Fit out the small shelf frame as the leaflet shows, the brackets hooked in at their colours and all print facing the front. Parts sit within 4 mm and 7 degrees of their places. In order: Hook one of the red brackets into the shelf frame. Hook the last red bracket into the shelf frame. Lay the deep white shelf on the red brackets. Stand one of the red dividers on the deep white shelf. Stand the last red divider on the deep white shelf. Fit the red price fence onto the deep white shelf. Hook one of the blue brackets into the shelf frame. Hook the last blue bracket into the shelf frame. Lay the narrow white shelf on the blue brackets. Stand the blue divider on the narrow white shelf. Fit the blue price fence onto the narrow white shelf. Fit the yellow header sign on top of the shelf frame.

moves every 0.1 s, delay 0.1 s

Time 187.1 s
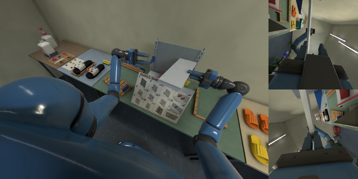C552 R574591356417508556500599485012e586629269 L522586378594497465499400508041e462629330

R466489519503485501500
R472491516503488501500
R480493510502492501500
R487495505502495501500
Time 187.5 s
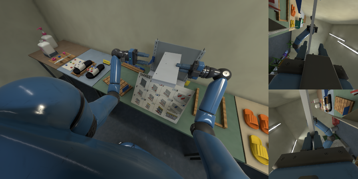C552 R561587363408505538501599489012e584622278 L522586378594496466499400509041e462629330

R494497502
R499498500
hold
hold
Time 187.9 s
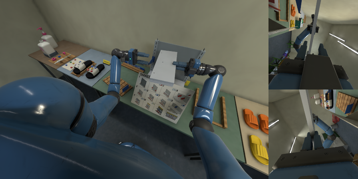C552 R558586365406505534502600491012e583619280 L522586378594496466499400509041e462629330

hold
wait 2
L509501495
L519502492500500499500
L524501490
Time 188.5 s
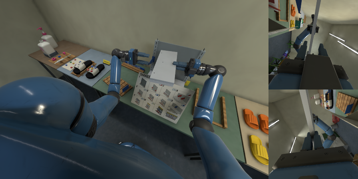C552 R558586365406505534502600491012e583619280 L523586378594497466499400509041e462629329

L524501490
L521501491
L518500492
L514499494499500499500
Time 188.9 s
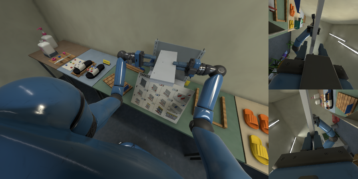C552 R558586365406505534501600491012e583619280 L534587373594496466499400509041e468631326

L511499495
L506499497500500500500
hold
hold
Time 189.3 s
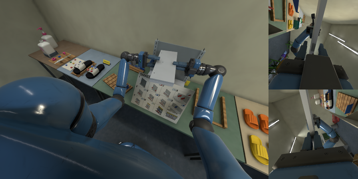C552 R558586365406505534502600491012e583619280 L538587372594495465498400509041e469632325

hold
L499499500500500500460
L500499500500500500460
L500500499500500500460
L500500499500500500464
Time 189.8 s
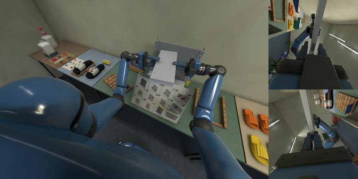C552 R558586365406505534502600491012e583619280 L538587372594495465498400509029e469632326

hold
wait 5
R500499499500500500528
hold
hold
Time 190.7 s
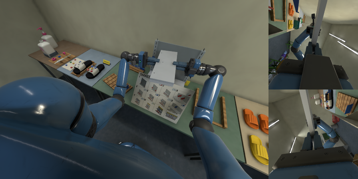C552 R558586365406505534502600491012e583619280 L538587372594495465498400509012e469632326

hold
hold
hold
hold
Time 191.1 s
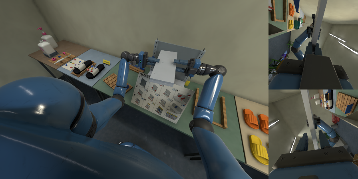C552 R558586365406505534502600491040e583619280 L538587372594496465499400509012e469632326

hold
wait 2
R508499497
R516499494
R522499491
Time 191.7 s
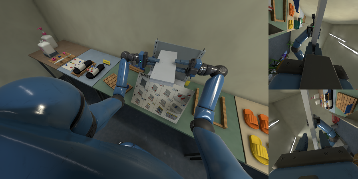C552 R560585364406505534502600491040e584619280 L538587372594496465499400509012e470632326

R523498490
R518498493
R511499495
R505499498
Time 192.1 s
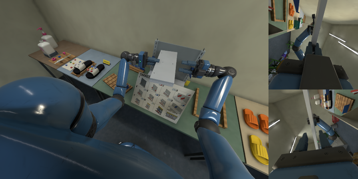C552 R568585361406505534501600491040e588618279 L538587372594496465499400509012e469632326

hold
hold
hold
R505490500501501499500 L502499499500496501500
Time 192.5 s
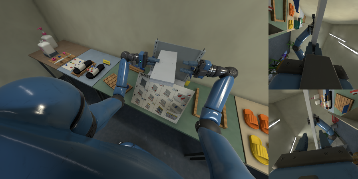C552 R570585361406505534502600491040e589618278 L538587372594496465499400509012e470632326

R512480501502502499500 L505500499500492502500
R518470502504503498500 L508502499499488504500
R522464503505503497500 L509502499499485505500
R521465503504503497500 L509502498499483505500
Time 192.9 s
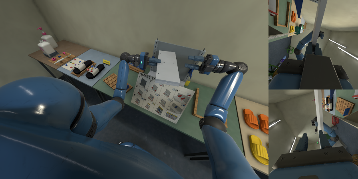C552 R575575362407505538504600495040e592613280 L541588372598501480503401510012e469634322

R517471502504503498500 L509502498498483506500
R512480501 L509502499498484506500
R507487501501501499500 L509502501499484505500
R503494501501501499500 L509503501499483505500
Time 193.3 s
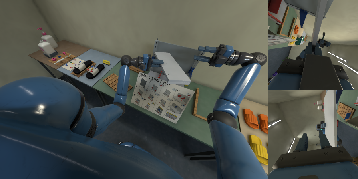C552 R582565363409506541506600499040e598604283 L545589372599511506510401514012e471639315

L509503502499483505500
L510503503500484505500
L510502505500484505500
L511502507499483505500
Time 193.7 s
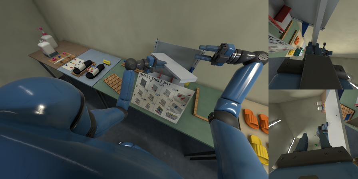C552 R583564363409507541507600500040e598603283 L550591373593519531514403518012e475642310

L511502508499483505500
L512503509500484506500
L513503511500484506500
L514504513500483505500
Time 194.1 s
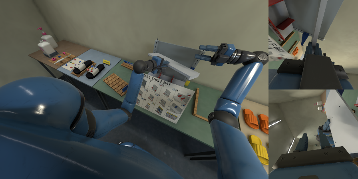C552 R583564363409506541507600500040e598603283 L555593378579528554518405524012e482641307

L514504514500483505500
L515505517499483505500
L516506519499484505500
L516507519499486505500
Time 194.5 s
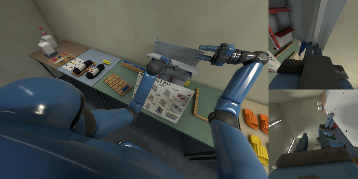C552 R583564363409506541507600500040e598603283 L561595385560535572519406530012e492638306

L515506518500488504500
L511505514500491503500
L506503508500495502500
L502501504
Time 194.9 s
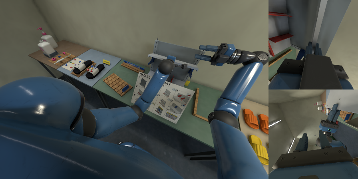C552 R583564363409506542507600500040e598603283 L567598392545539580519408534012e500633306

L500499501
hold
hold
hold
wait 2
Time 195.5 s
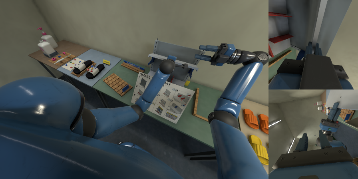C552 R583564363409506541507600500040e598603283 L567599392544539581519408534012e501633307

L502503504501499499500
L505507509
L505510508500499500500
L503510505
L501509502
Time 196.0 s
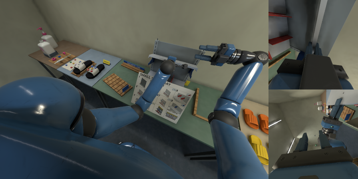C552 R583564363409507541507600500040e598603283 L569602395543539581518408535012e501632307

L499507500
L500504500
L500501500
hold
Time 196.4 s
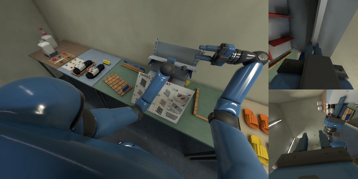C552 R583564363409507541507600500040e598603283 L569605396543539581519408535012e500633306

hold
L500500500500500499524
hold
hold
hold
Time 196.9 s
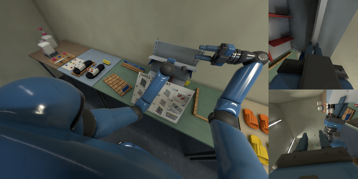C552 R583564363409506541507600500040e598603283 L569605396543539581518408534012e500634306

hold
L500499500500500500500
hold
hold
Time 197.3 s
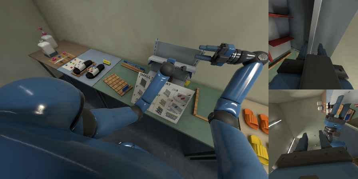C552 R583564363409506541507600500040e598603283 L570605396543539581518408534036e500634306

hold
L500507499
L500514500500501500500
L500517500
L500515500
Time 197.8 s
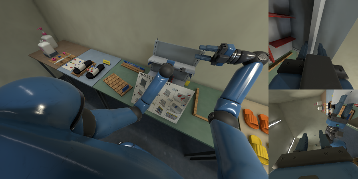C552 R583564363409506541507600500040e598603283 L570609396544539581518408534036e498635305

L500514500
L500510499
L497504494
L493498487
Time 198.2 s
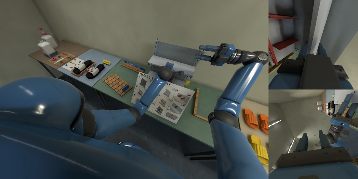C552 R583564363409506541507600500040e598603283 L569615396544539581518408534036e496637303

L490493483
L490491482
L492492485
L495495490
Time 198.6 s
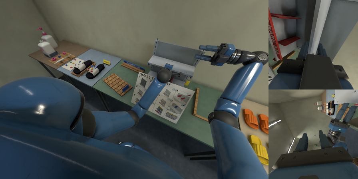C552 R583564363409506541507600500040e598603283 L566612389544539581518408534036e494640300

L498498495
hold
hold
hold
L491498497501502503492
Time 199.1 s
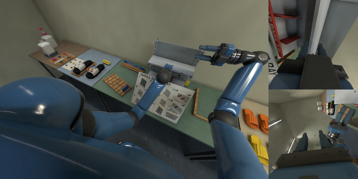C552 R583564363409506541507600500040e598603283 L565611387544539581518408534036e494640299

L481497495503505506500
L471497493504509510500
L464496491505511512500
L461496490505512513500
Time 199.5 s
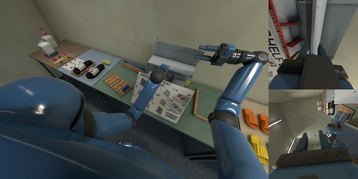C552 R583564363409506541507600500040e598603283 L553610384548541578534410526028e487644298

L462497491505512514500
L462498491505511514500
L462501491505511513500
L462504492504512513500
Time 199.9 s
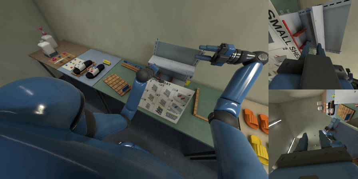C552 R583564363409506541507600500040e598603283 L538609380552544573553416513028e481646298

L463507494504512514500
L463511495505511514500
L464515497505511513500
L466519499505512513500
